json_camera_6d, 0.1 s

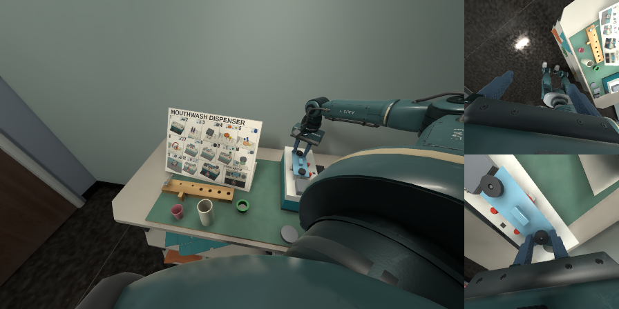R 298 -10 679, 0 75 67, -77 -43 48, 33. L -436 -37 39, 0 74 67, 82 -38 43, 110. Base. Head -35 42. Camera 619, 0 -74 -67
{"right": {"position": [0.298, -0.010, 0.679], "rotation": [-0.642, 0.511, -0.572, -0.767, -0.427, 0.479], "gripper": 0.033}, "left": {"position": [-0.436, -0.037, 0.039], "rotation": [-0.574, -0.548, 0.608, 0.819, -0.384, 0.427], "gripper": 0.110}, "base": [0.000, 0.000, 0.000], "head": [-0.611, 0.733]}

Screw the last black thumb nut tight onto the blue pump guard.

{"right": {"position": [0.298, -0.010, 0.679], "rotation": [-0.249, 0.646, -0.722, -0.969, -0.164, 0.187], "gripper": 0.033}, "left": {"position": [-0.436, -0.037, 0.039], "rotation": [-0.574, -0.549, 0.608, 0.819, -0.384, 0.427], "gripper": 0.110}, "base": [0.000, 0.000, 0.000], "head": [-0.610, 0.732]}
